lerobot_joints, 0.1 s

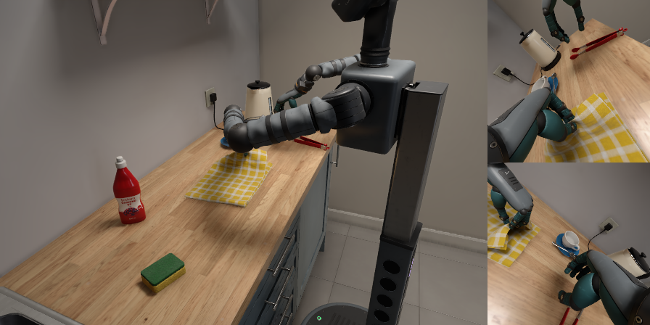R joints 94 73 -101 122 60 -56 49, 445 -228 152, 0 0 -100, 98 18 0, 36, tips 15 22 124, 21 72 126, 4 72 126, -12 73 122, -28 75 109. L joints 68 26 -78 80 83 -51 -21, 498 -10 79, 1 -3 -100, -38 93 -3, 1, tips 14 -33 125, 19 -49 125, 4 -50 126, -13 -47 122, -28 -49 109. Torso joints 845. Camera -202 962 639, 53 -72 -45, -82 -58 -4
{"right_j1.pos": 94.5, "right_j2.pos": 73.0, "right_j3.pos": -101.4, "right_j4.pos": 121.7, "right_j5.pos": 60.0, "right_j6.pos": -55.7, "right_j7.pos": 48.7, "right_grip.pos": 37, "right_thumb_x.pos": 14.7, "right_thumb_y.pos": 21.5, "right_thumb_z.pos": 124.3, "right_index_x.pos": 21.0, "right_index_y.pos": 72.3, "right_index_z.pos": 125.6, "right_middle_x.pos": 4.5, "right_middle_y.pos": 72.2, "right_middle_z.pos": 125.6, "right_ring_x.pos": -12.4, "right_ring_y.pos": 73.1, "right_ring_z.pos": 121.7, "right_little_x.pos": -27.8, "right_little_y.pos": 75.1, "right_little_z.pos": 109.3, "left_j1.pos": 68.4, "left_j2.pos": 26.5, "left_j3.pos": -78.4, "left_j4.pos": 80.1, "left_j5.pos": 83.4, "left_j6.pos": -51.1, "left_j7.pos": -20.7, "left_grip.pos": 1, "left_thumb_x.pos": 13.6, "left_thumb_y.pos": -33.4, "left_thumb_z.pos": 124.7, "left_index_x.pos": 18.6, "left_index_y.pos": -48.8, "left_index_z.pos": 125.0, "left_middle_x.pos": 4.1, "left_middle_y.pos": -49.7, "left_middle_z.pos": 125.8, "left_ring_x.pos": -12.8, "left_ring_y.pos": -47.1, "left_ring_z.pos": 122.1, "left_little_x.pos": -28.0, "left_little_y.pos": -49.2, "left_little_z.pos": 109.2, "t1.pos": 845.3}

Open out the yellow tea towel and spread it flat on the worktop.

{"right_j1.pos": 94.5, "right_j2.pos": 72.9, "right_j3.pos": -101.4, "right_j4.pos": 121.8, "right_j5.pos": 60.0, "right_j6.pos": -55.7, "right_j7.pos": 48.8, "right_grip.pos": 38, "right_thumb_x.pos": 14.9, "right_thumb_y.pos": 21.3, "right_thumb_z.pos": 124.4, "right_index_x.pos": 20.9, "right_index_y.pos": 72.3, "right_index_z.pos": 125.6, "right_middle_x.pos": 4.5, "right_middle_y.pos": 73.0, "right_middle_z.pos": 125.6, "right_ring_x.pos": -12.4, "right_ring_y.pos": 74.0, "right_ring_z.pos": 121.7, "right_little_x.pos": -27.8, "right_little_y.pos": 76.0, "right_little_z.pos": 109.3, "left_j1.pos": 70.0, "left_j2.pos": 31.0, "left_j3.pos": -77.3, "left_j4.pos": 84.8, "left_j5.pos": 84.5, "left_j6.pos": -54.0, "left_j7.pos": -19.5, "left_grip.pos": 0, "left_thumb_x.pos": 17.8, "left_thumb_y.pos": -57.6, "left_thumb_z.pos": 116.0, "left_index_x.pos": 19.4, "left_index_y.pos": -36.0, "left_index_z.pos": 119.8, "left_middle_x.pos": 4.3, "left_middle_y.pos": -42.3, "left_middle_z.pos": 122.2, "left_ring_x.pos": -12.7, "left_ring_y.pos": -46.8, "left_ring_z.pos": 121.9, "left_little_x.pos": -28.0, "left_little_y.pos": -49.4, "left_little_z.pos": 109.1, "t1.pos": 845.3}
